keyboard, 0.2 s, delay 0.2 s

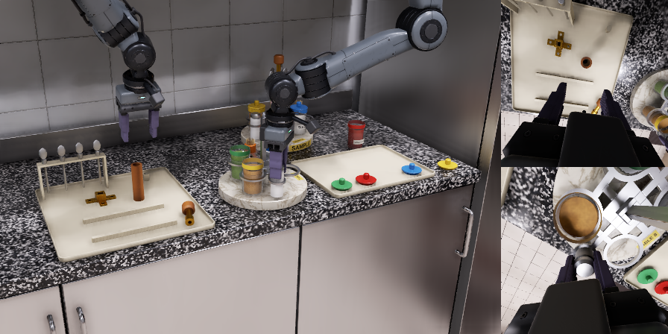R 71 583 1338, -1 100 1, 32 0 95, 31. L -264 481 1326, -9 98 19, 90 0 44, 59. Base. Camera 1522, 0 39 92, 100 -1 0

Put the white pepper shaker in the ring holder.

R> r1 x8
